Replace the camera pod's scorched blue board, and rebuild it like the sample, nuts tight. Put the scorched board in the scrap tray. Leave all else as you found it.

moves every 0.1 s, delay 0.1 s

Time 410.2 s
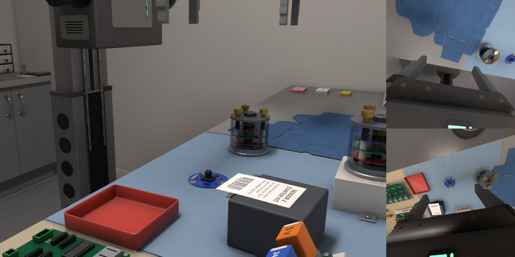C516 R494502451500600500548500588110e432422452 L571502537500600500452500412110e535429590

hold
R500497500 L500497500
R500492500e500492500 L500491500e500492500
R500483500e500483500 L500483500e501483500
R500476501e500476500 L500476501e500476501
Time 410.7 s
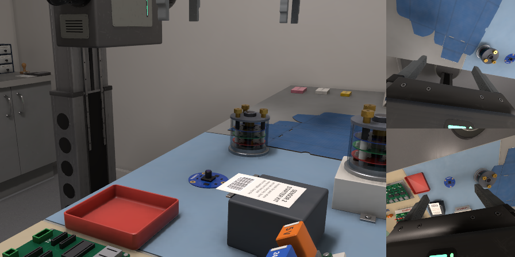C516 R494499451500600500548500588110e432421452 L571499537500600500452500412110e535428590

R499471501e500475502 L500472501e498475499
R499472501e500476502 L500472501e497476499
R500476500e500478501 L499476500e499478499
R500481500e500480500 L499481500e501480500
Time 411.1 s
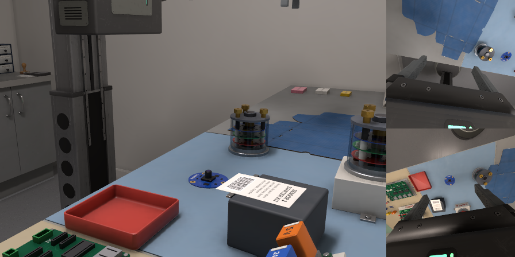C516 R493488451500600500548500588110e432410453 L571488537500600500452500412110e535418590

R501481500e500479500 L500481500e501480500
R500480500e500479500 L501480500e500479500
R500479500e500479499 L500479500e500479500
R499483500e500481498 L499483500e503480501
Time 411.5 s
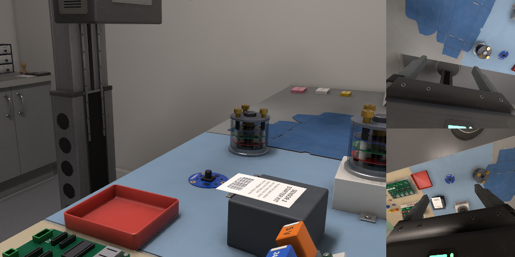C516 R494480451500600500548500588110e432402453 L571480537500600500452500412110e535409590

R500490500e501487498 L499490500e504486502
hold
hold
L501500500
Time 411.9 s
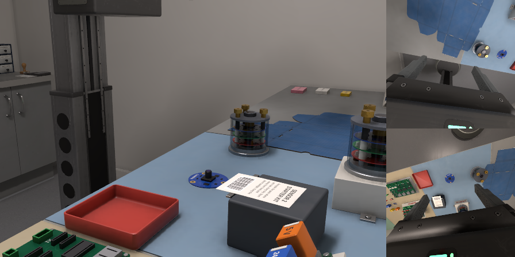C516 R493477451500600500548500588110e432396452 L570477537500600500452500412110e536404590

hold
R499499501
B501500506
B504500520
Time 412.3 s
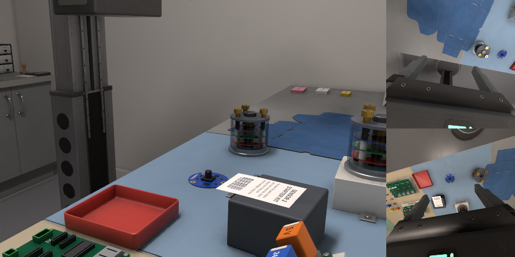C516 R494477451500600500548500588110e432397452 L571477537500600500452500412110e536404590

L501500501 B508500539
R504500502 L504501503 B512501555
R506500503 B514501566
B515501568
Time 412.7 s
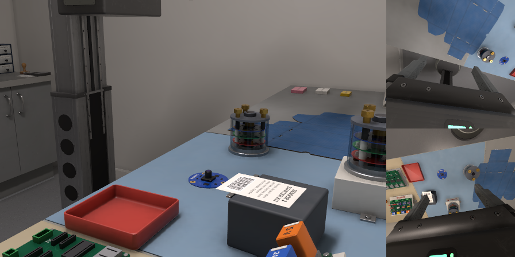C516 R513477458500600500537500593110e448397452 L579476553500600500463500407110e538404600

B514501565
B511501554
B508500540
B505500521
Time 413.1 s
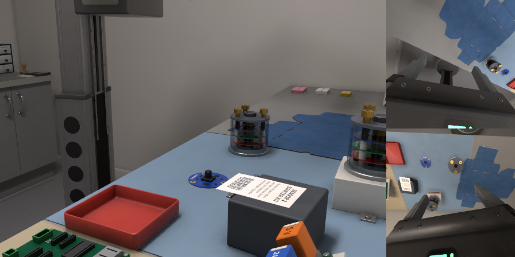C516 R541477475500600500521500598110e479397457 L590477580500600500479500402110e540404619

hold
R498500497 L499499497
hold
hold
